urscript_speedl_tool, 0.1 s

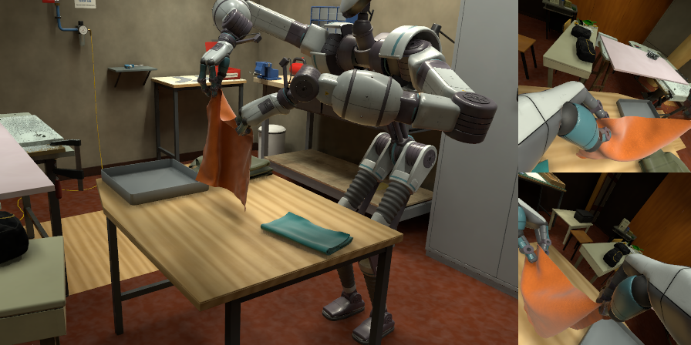R -147 260 1675, -7 100 -5, -63 -8 -77, 0, tips 19 51 153, 31 61 155, 5 64 156. L -27 336 1497, -26 60 76, 83 -27 49, 0, tips 23 -54 151, 32 -71 155, 7 -64 152. Base. Camera 1372, 1 31 95, 100 -3 0

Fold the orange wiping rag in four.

speedl(in_tool([-0.019, -0.039, 0.048, 0.06, 0.15, 0.30]), a=5) # right
rq_move(255) # right
set_thumb([0.000, 0.000, 0.000]) # right
set_index([0.000, 0.000, 0.000]) # right
set_middle([0.000, 0.000, 0.000]) # right
speedl(in_tool([0.015, 0.036, -0.015, 0.26, -0.17, 0.17]), a=5) # left
rq_move(255) # left
set_thumb([0.000, 0.000, 0.000]) # left
set_index([0.000, 0.000, 0.000]) # left
set_middle([0.000, 0.000, 0.000]) # left
set_base([0.000, 0.000, 0.00])
